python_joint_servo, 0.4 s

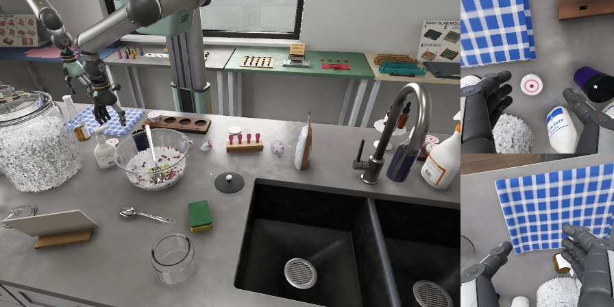R joints 100 52 -118 127 -69 -8 60, 398 -243 1057, 0 0 -100, -22 98 0, 78, tips 0 -50 145, 23 46 147, 0 46 147, -23 47 147. L joints 91 10 -115 95 -66 -1 89, 475 22 1011, -1 1 -100, -9 100 1, 80, tips 0 50 144, 23 -48 146, 0 -48 146, -23 -48 147. Torso joints 930. Base. Camera 1113 936 1597, -69 -38 -62, -47 88 -3
right.servo_j([1.738, 0.901, -2.067, 2.216, -1.212, -0.136, 1.041])
right.gripper.move(0.078)
right.move_thumb(0.000, -0.050, 0.145)
right.move_index(0.023, 0.046, 0.147)
right.move_middle(0.000, 0.046, 0.147)
right.move_ring(-0.023, 0.047, 0.147)
left.servo_j([1.596, 0.180, -2.005, 1.657, -1.151, -0.010, 1.560])
left.gripper.move(0.080)
left.move_thumb(0.000, 0.050, 0.144)
left.move_index(0.023, -0.048, 0.146)
left.move_middle(0.000, -0.048, 0.146)
left.move_ring(-0.023, -0.048, 0.147)
torso.move(0.930)
base.move(0.000, 0.000, 0.000)

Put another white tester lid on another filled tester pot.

right.servo_j([1.737, 0.900, -2.067, 2.218, -1.212, -0.138, 1.043])
right.move_thumb(0.000, -0.049, 0.145)
right.move_middle(0.000, 0.047, 0.147)
right.move_ring(-0.023, 0.046, 0.147)
left.servo_j([1.615, 0.127, -2.034, 1.521, -1.125, 0.052, 1.419])
left.move_thumb(0.000, 0.049, 0.144)
left.move_middle(0.000, -0.047, 0.146)
left.move_ring(-0.023, -0.048, 0.146)
